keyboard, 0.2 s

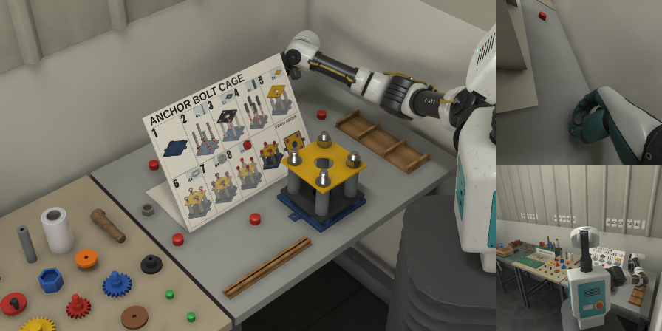R 27 1220 1663, -1 100 1, -99 -1 10, 25, tips 17 26 125, 20 69 127, 2 64 128, -10 40 66, -21 39 60. Base. Camera 1237, -1 66 75, 100 2 0

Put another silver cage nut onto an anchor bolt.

> x15
